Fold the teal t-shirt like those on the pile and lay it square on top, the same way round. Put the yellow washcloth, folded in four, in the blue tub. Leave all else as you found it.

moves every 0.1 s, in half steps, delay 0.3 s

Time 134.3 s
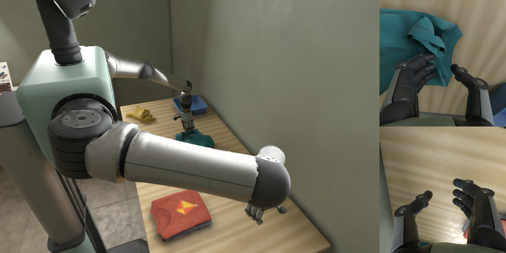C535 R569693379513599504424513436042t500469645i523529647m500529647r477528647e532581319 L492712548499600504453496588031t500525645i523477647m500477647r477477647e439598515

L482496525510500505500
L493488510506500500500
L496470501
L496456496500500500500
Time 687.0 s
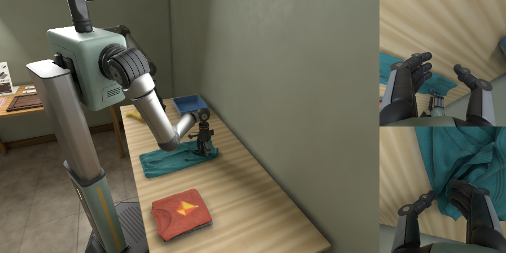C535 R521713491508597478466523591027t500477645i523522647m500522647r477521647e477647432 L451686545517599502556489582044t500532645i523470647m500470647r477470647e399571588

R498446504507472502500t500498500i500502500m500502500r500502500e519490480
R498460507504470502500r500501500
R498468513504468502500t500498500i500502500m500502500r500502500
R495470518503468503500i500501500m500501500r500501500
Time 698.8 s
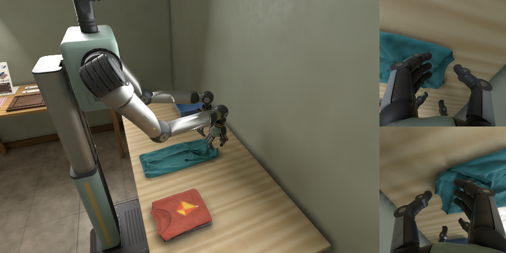C535 R538704496498600507402499482044t500468645i523530647m500530647r477530647e464640441 L526704529503600494587501550044t500532645i523470647m500470647r477470647e434640524

hold
hold
hold
R497512497 L503512500
R497526497 L507526502499502501500
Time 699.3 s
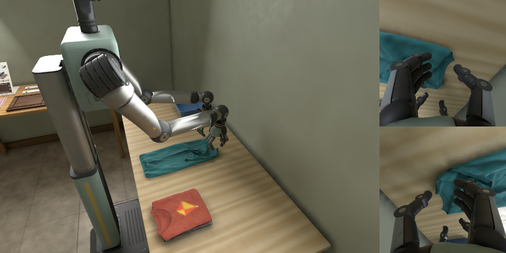C535 R538704496498600507402499482044t500468645i523530647m500530647r477530647e465640441 L526704530503600494587501550044t500532645i523470647m500470647r477470647e434640524

R497532497 L507532505
R499530499 L507530505500502500500
R497530500 L503530503
R497530500 L501528501
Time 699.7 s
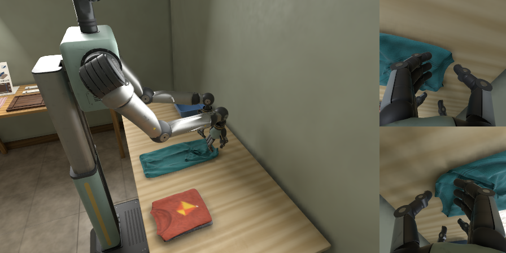C535 R538708496498600507402499482044t500468645i523530647m500530647r477530647e465639440 L527709530502600493587502549044t500532645i523470647m500470647r477470647e437638526

R499528499e521490499 L500528500
R500524500 L500526500
R500514497500502500500 L499516499
R499504499
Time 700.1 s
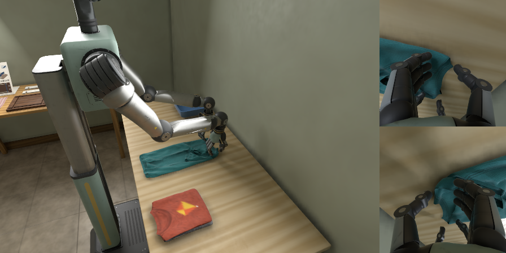C535 R538715496497600507402499482044t500468645i523530647m500530647r477530647e467638440 L528715531502600493587502549044t500532645i523470647m500470647r477470647e439636527

hold
hold
hold
hold
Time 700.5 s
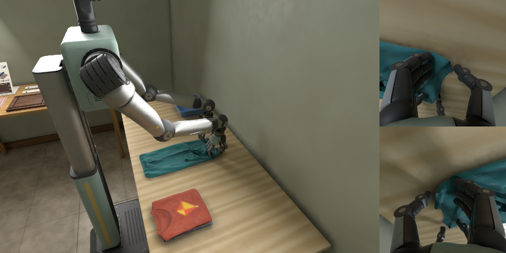C535 R538718496497600507401499483044t500468645i523530647m500530647r477530647e469638440 L528718530502600493587502549044t500532645i523470647m500470647r477470647e440636528

hold
L500498497
hold
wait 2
R496502498 L497500500
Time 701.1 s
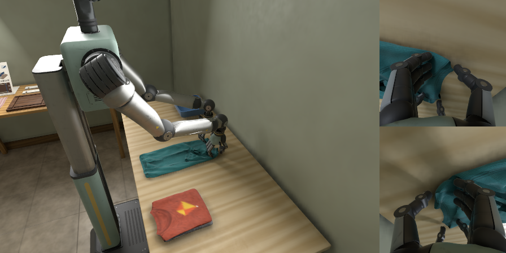C535 R538717496497600507401499483044t500468645i523530647m500530647r477530647e469638440 L529718530502600493587502549044t500532645i523470647m500470647r477470647e440636528

R497506500 L497504500
R499508499 L497506500
R499508499 L497506500
R497508500 L497506500
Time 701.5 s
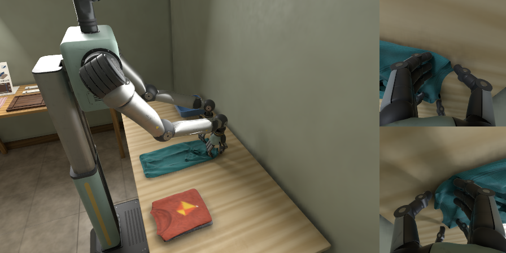C535 R538718496497600507401498483044t500468645i523530647m500530647r477530647e469638440 L529718530502600493587502549044t500532645i523470647m500470647r477470647e441635528

hold
R499506499
hold
Ri500499501
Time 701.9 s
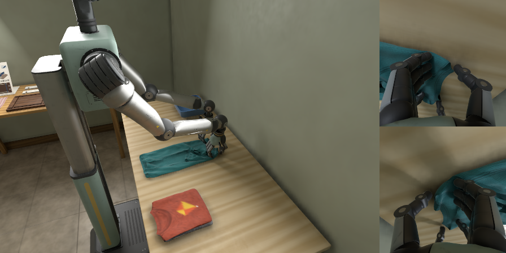C535 R538719496497600506401498483044t500468645i523530646m500530647r477530647e470637441 L528719530502600493587502549044t500532645i523470646m500470647r477470647e441635528

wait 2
Rt500502500i500497501m500498500r500498500
R496504498t500504499i500499500r500498499 L496502498t500496500i500502500m500502500r500502500
Rt500502500r500498500 Lt500499500i500501500m500501500r500501500
Ri500498500 L496504498t500497500i500501500m500501500r500502500
Rt500502500i500497501m500497500r500498500 Lt500494499i500504500m500504500r500504500
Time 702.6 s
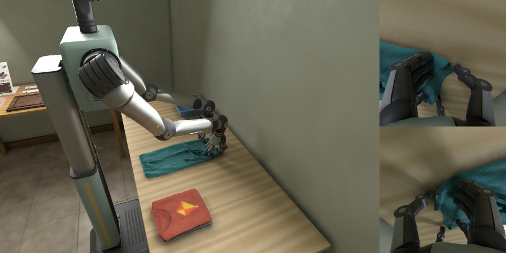C535 R538719496497600506401498483042t500470645i523530646m500529647r477529647e470637441 L528719530502600493587502549044t500532645i523470646m500470646r477470647e441635528

R497504497i500500501m500498500r500499500 Lt500497500i500502500m500503500r500503500
Rt500507498i500498500m500496499r500497499 Lt500498500i500501500m500501500r500501500
Rt500501500m500498500r500499500 Lt500494499i500504500m500504500r500504500
Rt500502500r500499500 Lt500489497i500506499m500506499r500506499
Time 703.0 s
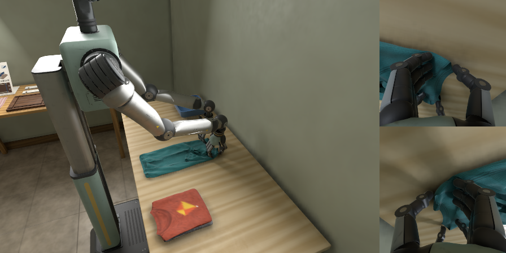C535 R538719496497600506401498483038t500472645i523529646m500528647r477527647e469637441 L528719530502600493587502549037t500527644i523472646m500472646r477473647e441635528

R499504499t500505499i500497500m500497500r500497500 Lt500489497i500507499
Rt500511497i500494500m500494499r500494499 L496504498t500490497i500507499m500507498r500506498
R496504498t500512496i500493499m500493498r500493498 Lt500494499i500505500m500505499r500505499
Rt500510497i500493499m500493498r500494498 Lt500495499i500505500m500505499r500505499
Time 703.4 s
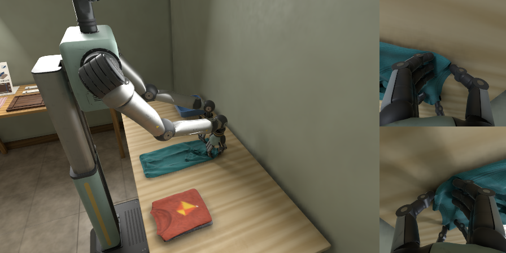C535 R538719496497600506401498483033t500475644i523528646m500526647r477526646e469637441 L528719530502600493587502549025t500519643i523476645m500476646r477478646e441635528

Rt500507498i500494500m500495499r500495499 Lt500496499i500504500m500504500r500504500
R499504499i500495500m500496500r500496500 L494504500t500496499i500504500m500504500r500504500
R497504497t500504500i500495500m500496500r500497500 Lt500496499i500504500m500504500
Rr500497500 Lt500497500r500503500
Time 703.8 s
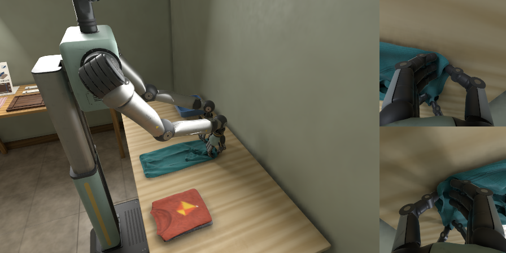C535 R537719496497600506401498483015t500486641i523522645m500519645r477519645e469638440 L528719530502600493587502549014t500513641i523481645m500481645r477483645e441635528

Rt500503500i500496500m500497500r500497500 Lt500499501r500501500
Rt500503500i500496500m500497500r500497500 L497504500t500497500i500503500m500503500r500503500
R496506498t500503500m500496500r500497500 Li500503500m500504500
Rt500503500i500496501 L496502498
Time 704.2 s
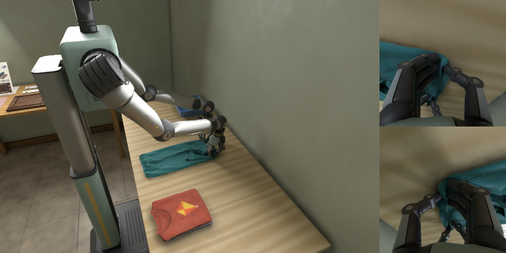C535 R537719496497600506401498483008t500490641i523519644m500515645r477515645e469638440 L528719530502600493587502549009t500511641i523484645m500484645r477486645e440635528

R497504497t500501501 Lt500500501i500501501m500502500r500501500
Rt500503500i500496501m500497500r500497500 L497504500t500497499i500503500m500503499r500502499
R497506497 L497504500t500496499i500503500m500504500r500503500
Rt500504499i500496500m500496499r500497500 Lt500495499i500504500
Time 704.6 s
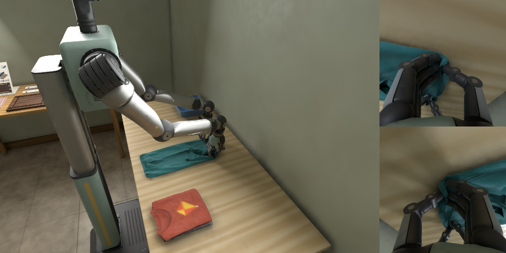C535 R537719496497600506401499483002t500492641i523515645m500513645r477512645e468638440 L527719530502600493587502549006t500510642i523486645m500486645r477488645e440636528

R496506498t500504499i500496500m500495499r500497500 L494504500t500496499r500503500
R494506497i500496499 Lt500496499i500504500m500504499
Rt500505498i500496499m500494498r500498499 L494504500t500495499m500505499r500503500
Rm500494498r500498499
R497504497i500497500 Lt500495498i500503499m500505499r500503499
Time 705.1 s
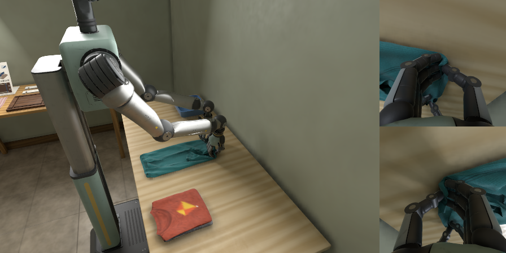C535 R537719496497600506401499483001t500494641i523513645m500512646r477509645e468638440 L527719530502600493587502549001t500507641i523489645m500488645r477491645e440636527

R496504496r500499500 L494504500t500494498m500506499
Li500503499
Li500502500
Rr500499500 Li500502500r500502500
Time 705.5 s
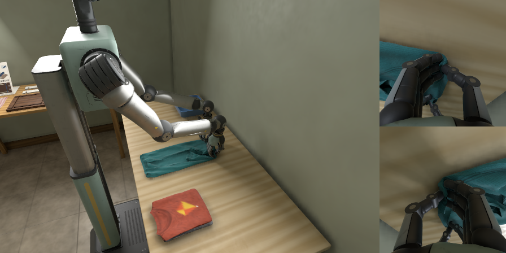C535 R536719496497600506401499483001t500494642i523511644m500512646r477507644e467639440 L527719530502600493587501549000t500506642i523491644m500488646r477493645e439636527

Lt500494497m500507498
Lr500502500
Li500501500
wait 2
Lt500493497
hold
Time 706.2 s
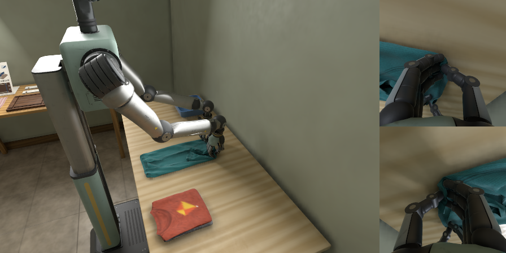C535 R536719496498600507401499483001t500494642i523510644m500512646r477506644e467639440 L527719530502600493587501549000t500506642i523494644m500488646r477495644e439636527

hold
Lr500502499
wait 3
Lr500501500
hold
hold
R494496497500498497500 L492496497501502499500i500501500m500508498
R492488494502496496500 L487486495502502496500
R488480492502496496500i500498500 L485480492502502496500
R485474492502496496500m500493498 L485474492502502496500
R485472495503496494500t500505498 L485472492503502494500t500493497r500501499
R485472492503496494500 L482472492503502494500
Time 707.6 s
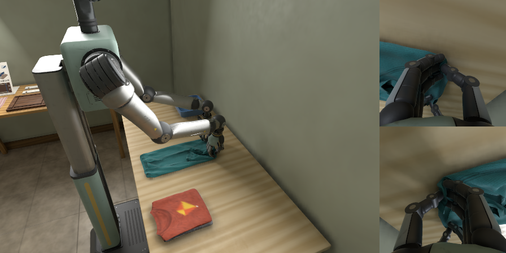C535 R536718495499600507402500482001t500494642i523510645m500512646r477506644e464641437 L526717529504600494588500548000t500505642i523495644m500488647r477496644e435640527

R483472491502496493500t500506498r500499500 L479472492502502493500r500501500
R481468491502496493500 L478470491502504493500
R476466489503496492500i500498500 L475468491503504492500i500501500m500509497
R472466488502496490500m500492498r500499500 L474464489503504492500t500493497r500501500
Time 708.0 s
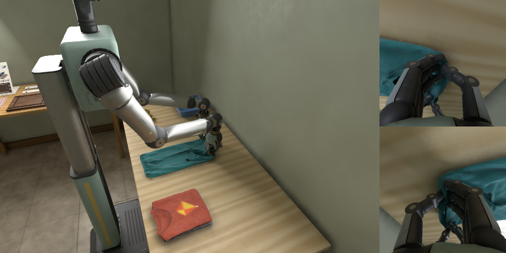C535 R533712494503600509402505479001t500494642i523509645m500512646r477506644e458645434 L523711528508600496588495547000t500505643i523495644m500488647r477497644e427644525

R471466486502496490500t500506497i500498499 L469464487503504492500
R471464486503496492500r500499500 L469464487505504490500t500493497
R471462486505496490500t500507497i500498499m500491497 L467464487505504490500r500501500
R467460487503496489500 L465462486505504490500t500493497m500510497
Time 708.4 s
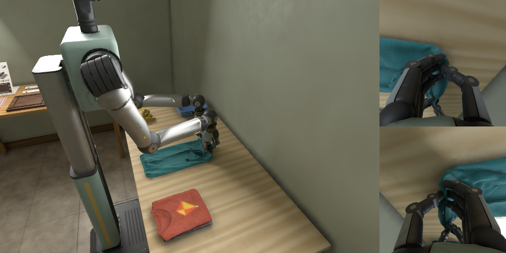C535 R528705492510599511404512476000t500494642i523508645m500512647r477505644e451648428 L518704526514599497589489544000t500505643i523496644m500488647r477497644e418648523

R462460486502496487500 L462460483505504490500i500501500
R462460483503498489500r500499500 L460460483506502489500
R462462483503496489500 L460462486506502489500t500492496
R462464486503496489500 L461464484505504490500r500501500
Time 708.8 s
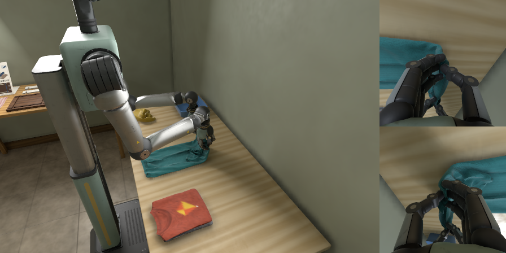C535 R521696489517598514406520474000t500494642i523508644m500512647r477505644e443651421 L510696523522598500589480541000t500504643i523496644m500488647r477498644e408651523

R464468487503498489500 L464468484505504490500m500511496
R468472486503498492500 L467472485503502492500
R469474485502498493500 L468474486505502493500i500501500
R469476487502498493500 L468476486505502493500
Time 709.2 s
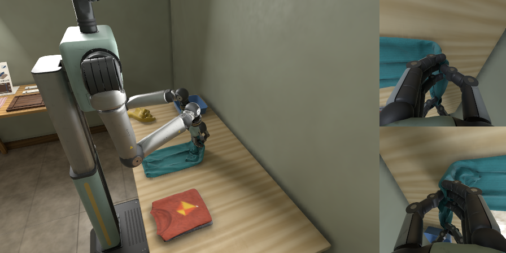C535 R513688486525595516409529472000t500494642i523507644m500512647r477504644e437652412 L502688519530595504588471538000t500504643i523497644m500488648r477498644e397652526

R469478487502498493500 L469478487503502492500
R471478489503498492500 L469478487502502493500
R472480488502498490500 L469480487503502494500
R475484488502498493500e516492453 L474484489503500494500e480494543
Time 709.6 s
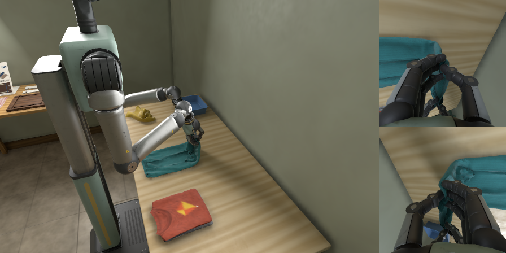C535 R507683483531593518411535471000t500494642i523507644m500512647r477504644e434652404 L496683516535593506587465535000t500504643i523498644m500488648r477499644e390652531

R486490494e508496473 L485492492502500496500e487496533
Re500500494 Le497498508
R497500500e499500501
R499500499e499500501
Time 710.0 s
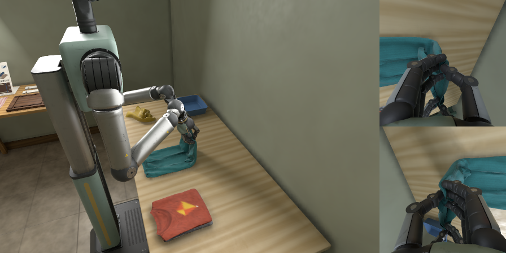C535 R502679480536591520413540471000t500494642i523507644m500512647r477504644e436651394 L490679514540591508585460534000t500504643i523498644m500488648r477499644e386651538

Re500500503
L496498498
hold
hold
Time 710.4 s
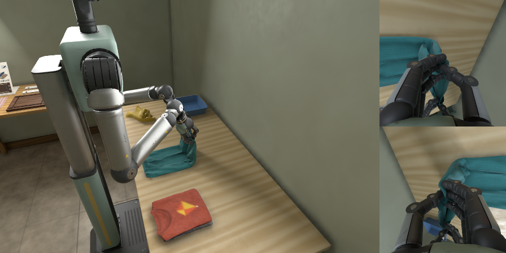C535 R502679480535591520413540471000t500494642i523507644m500512647r477504644e436651394 L490679514540591508585460534000t500504643i523498644m500488648r477499644e386651538

hold
hold
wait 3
L500498500
R501498501 L501498501 B499500500
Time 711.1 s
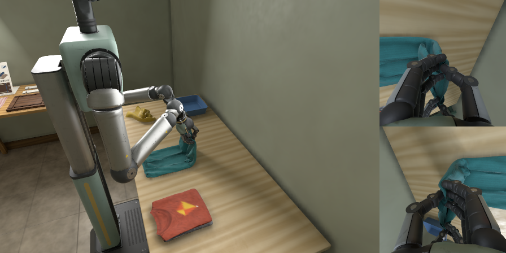C535 R502679480535591520413540471000t500494642i523507644m500512647r477504644e436651394 L490679514540591508585460534000t500504643i523498644m500488648r477499644e386651538

R506498503 L506498503 B497500500
R507498505 L507498505 B495499500
R508498506 L510498505 B493499500
R511498506500500497500 L513498505 B491499500
R515498508 L517498509 B489498500
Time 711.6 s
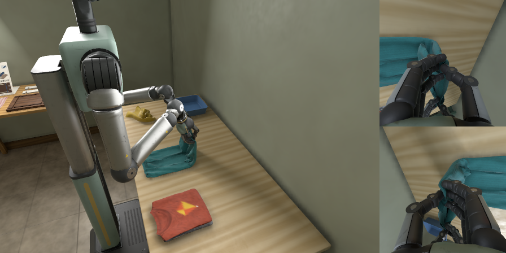C535 R502679481535591520413540471000t500494642i523507644m500512647r477504644e436651395 L490679515540591508585460534000t500504643i523498644m500488648r477499644e385651537

R519498509 L519498512 B488498500
R522498512 L521498511 B487498500
R524500514 L522498512 B486498500
R525498515 L525500515 B485498500
